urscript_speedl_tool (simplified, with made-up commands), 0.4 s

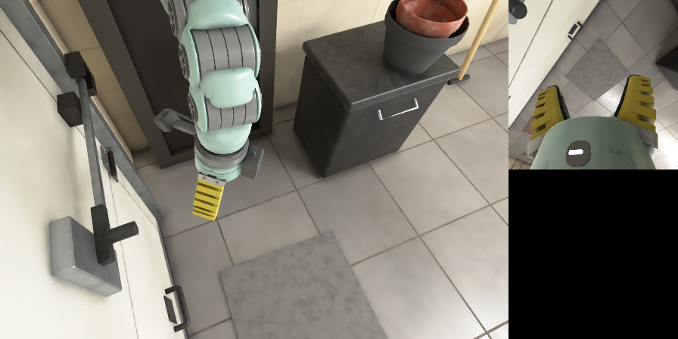R -58 432 235, -14 99 0, 28 4 96, 76. Camera 1293, 0 86 52, 100 0 0

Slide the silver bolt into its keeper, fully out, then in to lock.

speedl(in_tool([0.068, -0.053, 0.008, 0.23, 0.54, -0.47]), a=5)
rq_move(88)
